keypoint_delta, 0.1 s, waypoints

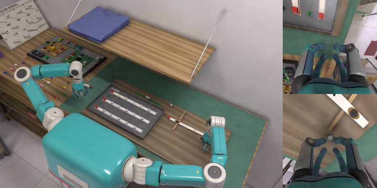R 408 1235 809, 0 100 0, 73 1 -68, 29, tips 0 -21 123, 21 0 123, 0 21 123, -21 0 123. L -347 1169 1129, 0 100 0, 39 0 -92, 29, tips 0 21 123, 21 0 123, 0 -21 123, -21 0 123. Base. Camera 2116, 2 71 70, 100 -3 0

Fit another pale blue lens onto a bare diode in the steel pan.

R502500498503500497496500503t500501499i500500500m500500500r500500500 L500501500502499496499499504t500500500i500500500m500499500r501500501 B500500500
